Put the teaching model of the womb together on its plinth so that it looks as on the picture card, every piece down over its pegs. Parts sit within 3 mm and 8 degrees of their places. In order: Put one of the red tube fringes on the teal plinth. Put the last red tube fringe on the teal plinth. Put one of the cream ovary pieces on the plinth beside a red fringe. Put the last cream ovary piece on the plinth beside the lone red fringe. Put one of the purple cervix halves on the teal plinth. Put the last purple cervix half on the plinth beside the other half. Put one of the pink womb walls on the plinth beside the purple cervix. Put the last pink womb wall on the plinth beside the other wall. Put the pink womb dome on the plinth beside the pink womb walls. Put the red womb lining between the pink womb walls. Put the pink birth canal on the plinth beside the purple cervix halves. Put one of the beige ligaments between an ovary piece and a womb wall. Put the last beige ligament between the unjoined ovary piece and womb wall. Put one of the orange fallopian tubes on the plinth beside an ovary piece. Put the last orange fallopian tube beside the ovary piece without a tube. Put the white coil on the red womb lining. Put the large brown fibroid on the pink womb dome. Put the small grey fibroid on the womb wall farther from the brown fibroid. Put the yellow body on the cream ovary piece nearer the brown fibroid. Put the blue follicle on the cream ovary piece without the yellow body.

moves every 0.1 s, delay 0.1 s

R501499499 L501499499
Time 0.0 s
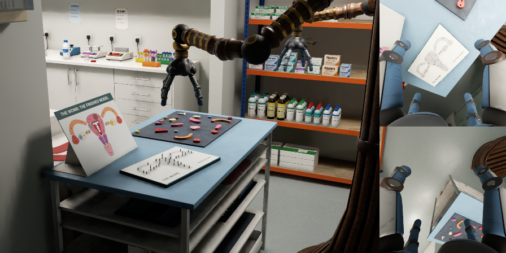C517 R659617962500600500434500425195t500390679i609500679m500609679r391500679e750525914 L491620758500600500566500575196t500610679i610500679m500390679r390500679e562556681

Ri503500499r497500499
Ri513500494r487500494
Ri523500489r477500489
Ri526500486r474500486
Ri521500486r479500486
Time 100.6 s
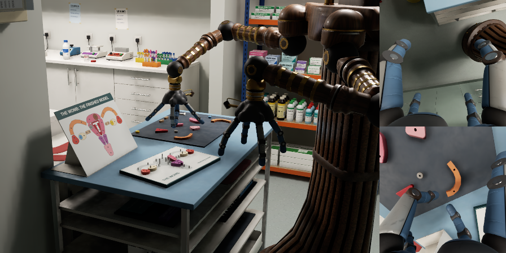C517 R481672843500600499493499400034t500473679i643500660m500527679r354500658e556559903 L556636631500600500484500599196t500610679i610500679m500390679r390500679e647588585

R501499562501479500500e525498518
R501501562500479500500e525503517
R500502562500480500500e524504515
R501504559501481500500e519504511
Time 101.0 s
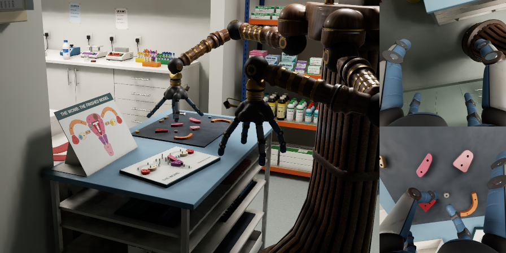C517 R481673870500600499525499403034t500473679i643500660m500527679r354500658e568559911 L555635631500600500484500599196t500610679i610500679m500390679r390500679e647587586

R501507552501483501500e516508509
R500509536501488501500e508510505
R501510519501494500500e501509501
R501507507e498506499
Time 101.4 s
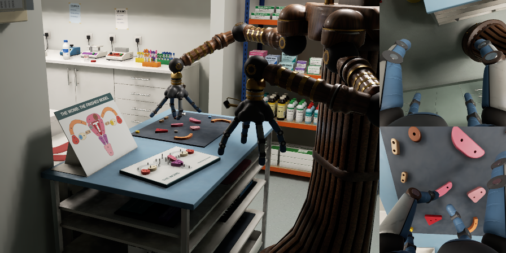C517 R481677887500600499542499409034t500473679i643500660m500527679r354500658e573563914 L556635631500600500484500599196t500610679i610500679m500390679r390500679e647587586

Re498503499
hold
hold
hold
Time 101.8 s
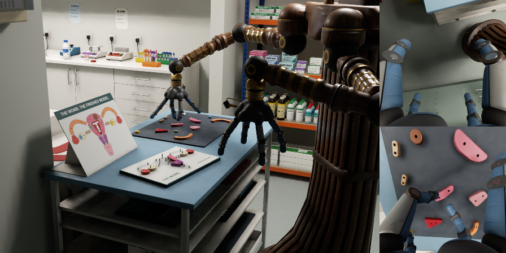C517 R481677887500600500542500409034t500473679i643500660m500527679r354500658e573563914 L555635631500600500484500599196t500610679i610500679m500390679r390500679e647587586

hold
R501499499
R500499498
hold
hold
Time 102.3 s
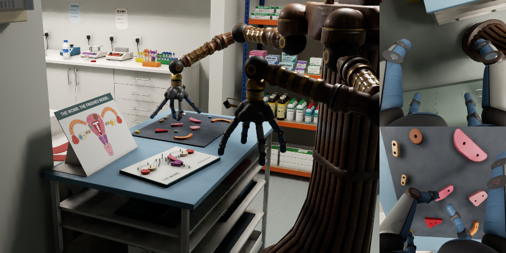C517 R481677887500600500542500409034t500473679i643500660m500527679r354500658e572563914 L555635631500600500484500599196t500610679i610500679m500390679r390500679e647587586

hold
R501504500500499500500
R501511500
R501517501
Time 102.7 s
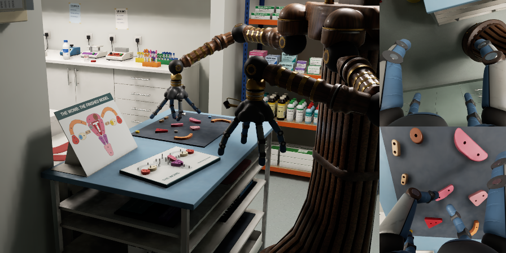C517 R481679887500600500543500410034t500473679i643500660m500527679r354500658e572565914 L555635631500600500484500599196t500610679i610500679m500390679r390500679e647587586

R500519501e495513497
R501515500e495508497
R501509499e495505497
R501503500
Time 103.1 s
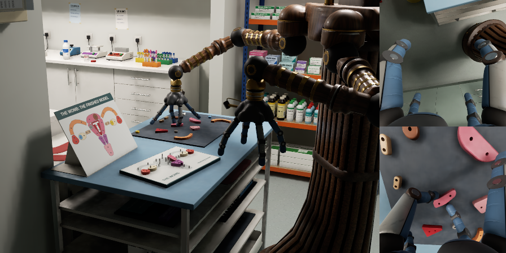C517 R481686887501600500543500410034t500473679i643500660m500527679r354500658e570569913 L555635631500600500484500599196t500610679i610500679m500390679r390500679e647587585

hold
hold
Rt500502500i503500497m500496499
Rt500505500m500494499
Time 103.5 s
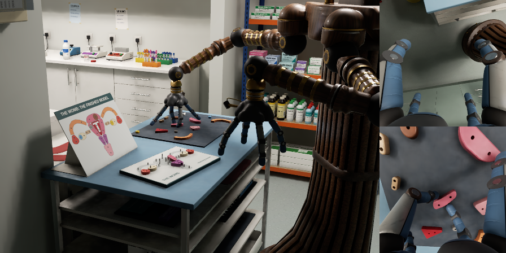C517 R481687887500600500543500410033t500474679i643500660m500526679r354500658e571569913 L555635631500600500484500599196t500610679i610500679m500390679r390500679e647587586

Rm500495500
Rt500502500i503500497m500499500
Rt500503499i502500499m500496498r502500501
Ri499500500m500495498r504500503
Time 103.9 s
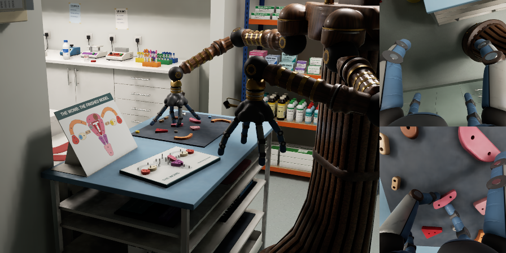C517 R481687887500600500543500410024t500478679i643500661m500522678r355500659e571569913 L555635631500600500484500599196t500610679i610500679m500390679r390500679e647587586

Ri498500502r504500504
Ri494500505m500497499r501500501
Ri492500506r500500499
Rt500503499i496500503r501500500
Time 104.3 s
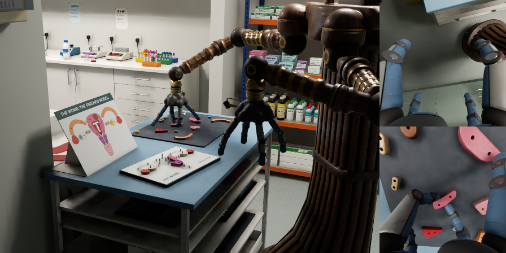C517 R481687887500600500543500410023t500478679i637500665m500521678r361500664e571569913 L555635631500600500484500599196t500610679i610500679m500390679r390500679e647587586

Ri497500502r502500501
R501498500t500503498i497500502m500496498r506500504
R501492500t500504498i496500503m500495498r507500505
R501485499i495500503m500494497r507500505
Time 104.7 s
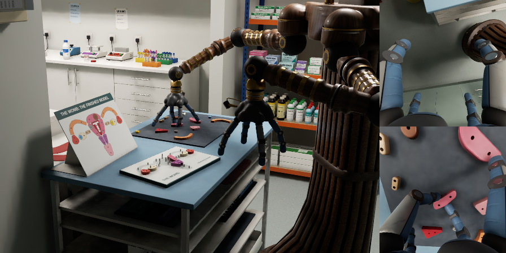C517 R481686887500600500543500410022t500479678i633500668m500521678r367500667e571568913 L555635631500600500484500599196t500610679i610500679m500390679r390500679e647587586

R500478492i495500503r506500504
R500475482500501500500r505500503
R499479466500503500500i496500502r504500502e488486493 Le497500500
R498486450500505500500e479490488
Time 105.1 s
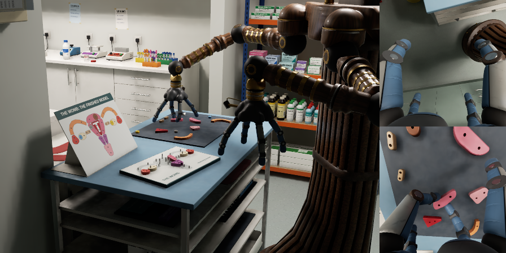C517 R481677879500600500541500409022t500479678i628500671m500520678r373500671e570562912 L556635631500600500484500599196t500610679i610500679m500390679r390500679e647587586

R497491442500506500500e475495485
R497496439499506500500e472498482
R497498439499506500500e471501480
R498498439500506500500e470503478
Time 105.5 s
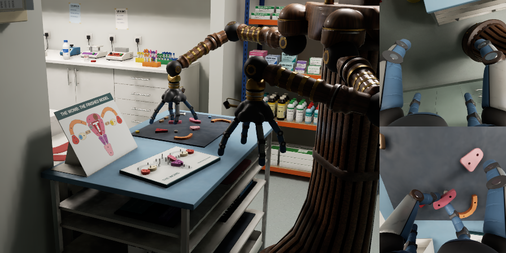C517 R479675853500600500532500405022t500479678i626500672m500520678r374500672e558561905 L555636631500600500484500599196t500610679i610500679m500390679r390500679e647587585

R498498439500506500500e467504474
R497499439499505500500e467506472
R498500440499505500500e467507469
R498500440499506500500e468507468
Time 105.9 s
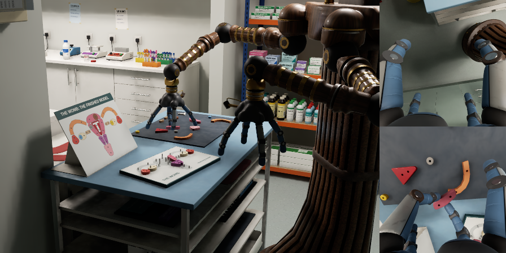C517 R477675826500600500523500403022t500479678i626500672m500520678r374500672e544562894 L555636631500600500484500599196t500610679i610500679m500390679r390500679e647587585

R498499440500506500500e469507465
R497499440500506500500e468507462
R497500440499506500500e471509461
R497498440499506501500e472508458
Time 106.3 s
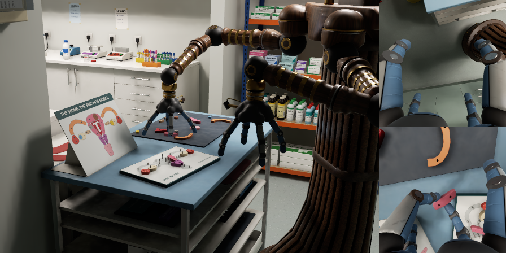C517 R475675799500600500514500401022t500479678i626500672m500520678r374500672e531564878 L555635631500600500484500599196t500610679i610500679m500390679r390500679e647587585

R498499440500505501500e473509455
R498499440500505500500e475509453
R498499440499506500500e478509453
R497499440499506501500e480509450
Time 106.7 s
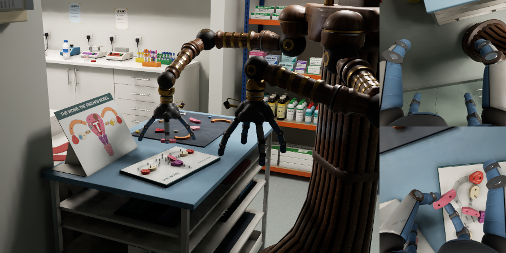C517 R474675772501600500505500400022t500479678i626500672m500520678r374500672e520567858 L555636631500600500484500599196t500610679i610500679m500390679r390500679e647588585

R497499441499506501500e482509448
R498500442499506501500e485509447
R498502444500505501500e489511449
R498502450500505501500e492510452
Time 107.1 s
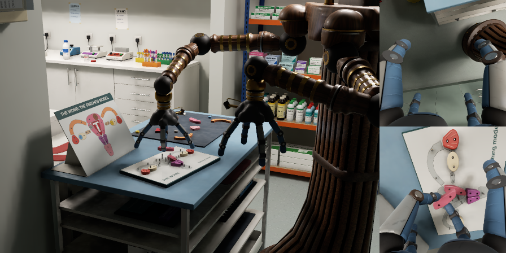C517 R472675745500600500496500400022t500479678i626500672m500520678r374500672e513571835 L555635630500600500484500599196t500610679i610500679m500390679r390500679e647587585

R500506465e495511463
R499506480499502501500e498508478
R500504493
hold
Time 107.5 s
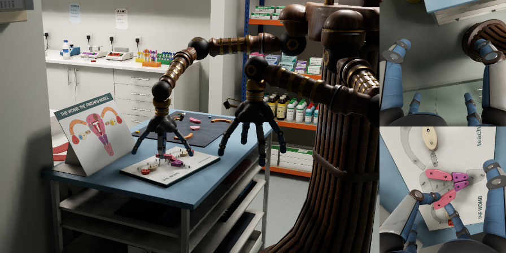C517 R471678734500600500492500400022t500479678i626500672m500520678r374500672e512574824 L555636631500600500484500599196t500610679i610500679m500390679r390500679e647587585

hold
hold
hold
hold
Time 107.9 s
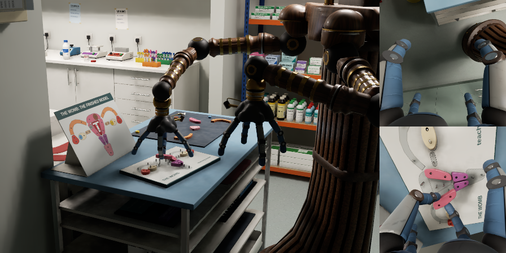C517 R471678734500600500492500400022t500479678i626500672m500520678r374500672e512574825 L556635631500600500484500599196t500610679i610500679m500390679r390500679e647587585

R501499502
R501499503
hold
hold
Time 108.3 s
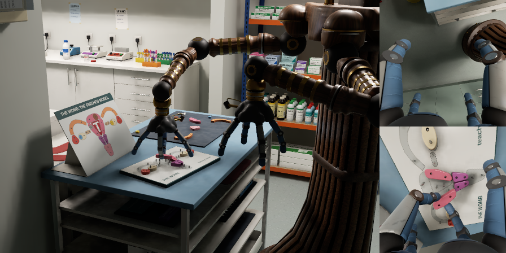C517 R471678734500600500492500400022t500479678i626500672m500520678r374500672e512574825 L556635631500600500484500599196t500610679i610500679m500390679r390500679e647587585

hold
R501499501500501500500
R501500501
R501503501500501500500
R501506502
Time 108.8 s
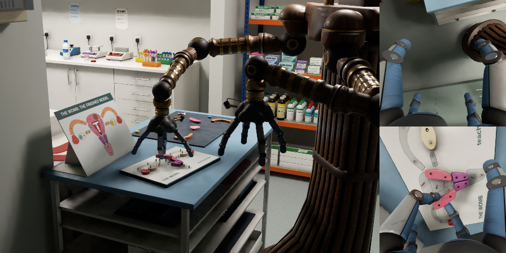C517 R471678734500600500491500400022t500479678i626500672m500520678r374500672e512574825 L555636631500600500484500599196t500610679i610500679m500390679r390500679e647587585

R501507502m499495498r501500501
R501508501
R501508501
R501507501
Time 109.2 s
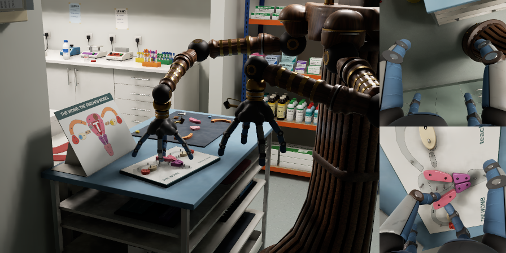C517 R471682734500600500490500400022t500479678i626500672m499521678r375500672e512577825 L555636631500600500484500599196t500610679i610500679m500390679r390500679e647587585

R501506501
R501506501
hold
R501501501
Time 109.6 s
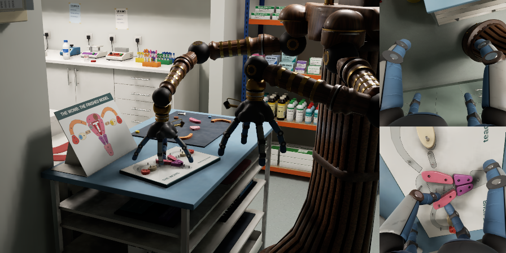C517 R471685735500600500490500400022t500479678i626500672m499521678r375500673e513579824 L555636631500600500484500599196t500610679i610500679m500390679r390500679e647587585

hold
hold
Rt500502499m500496498r499500499
Rt500501500m500499500r499500500
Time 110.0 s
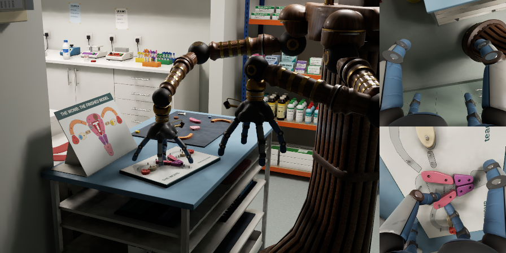C517 R471685734500600500490500400022t500479678i626500672m499521679r375500673e513579824 L555636631500600500484500599196t500610679i610500679m500390679r390500679e647587585

Rt500499500m500501500r500500501
Rt500498500m500501500r501500500
Rt500497500m500502500
hold
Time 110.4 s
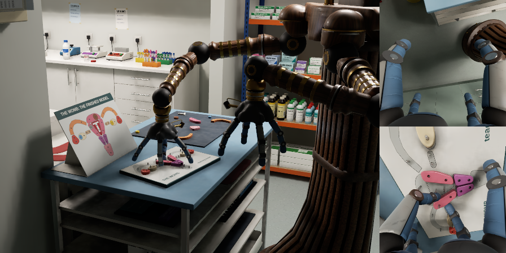C517 R471685734500600500490500400024t500479678i626500672m500523679r376500673e513579824 L555636631500600500484500599196t500610679i610500679m500390679r390500679e647587585

hold
Rt500497501m500501500r499500500
R502498501t500496501
R502492501e499496496
R502484502t500494501m500502500e499490500
R502478504t500489501i509500494m500508500r491500494e499488503
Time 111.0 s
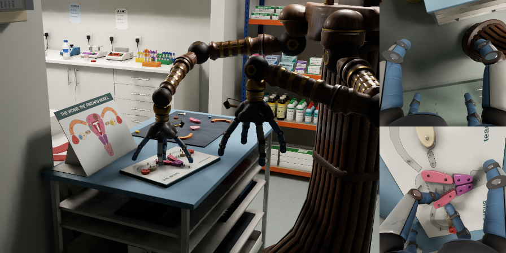C517 R471683734500600500490500400029t500475678i626500672m500524679r375500672e512576825 L555635631500600500484500599196t500610679i610500679m500390679r390500679e647587585

R502476509500499500500t500487500i513500491m500514500r486500490e500487509
R505479526500497500500t500485500i513500491m500517500r485500489e502488524
R509484545500495500500t500485500i509500493m500519500r489500492e506488542
R512490558500493499500t500484500i507500495m500519500r493500495e510488550
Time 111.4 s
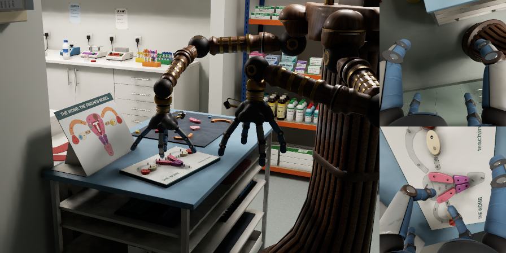C517 R473674742499600500493500400061t500459679i639500663m500539679r361500663e514569837 L555636630500600500484500599196t500610679i610500679m500390679r390500679e647587585

R513495562500493499500t500483500m500519500r496500497e514491553
R513498563500493499500t500487500i504500497m500514500r498500498e517495552
R514500563500493499500e519495550
R513499562500493499500e522492549
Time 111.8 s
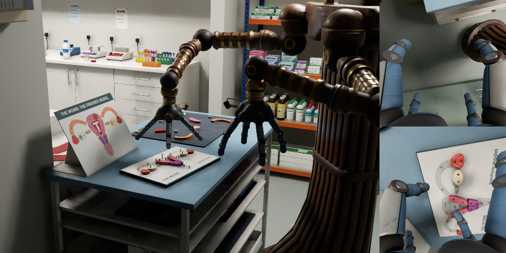C517 R479672769499600500505500400101t500439679i645500658m500560679r355500658e522565861 L556635631500600500484500599196t500610679i610500679m500390679r390500679e647587585

R513500563501492499500e525495547
R513499563501492499500e528493546
R514500563500493499500e530493543
R513499563500493500500e532491541
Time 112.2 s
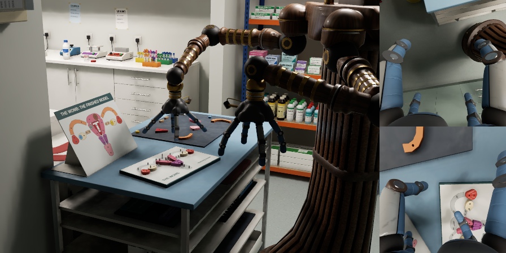C517 R485672796500600500517500401104t500438679i645500658m500562679r354500658e535561883 L556636631500600500484500599196t500610679i610500679m500390679r390500679e647588585

R513499562500493500500e534492539
R513499562500493499500e535493536
R514501563501493499500e537495534
R513500562501493500500e537492530
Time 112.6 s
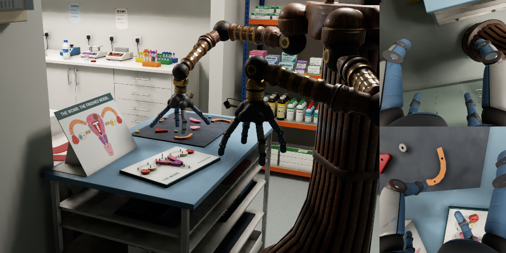C517 R490672824500600499528499404104t500438679i645500658m500562679r354500658e552557900 L556636631500600500484500599196t500610679i610500679m500390679r390500679e647587586

R513500561501493500500e537492527
R513499562500493500500e537492524
R513499562500493499500
R514500562500493499500
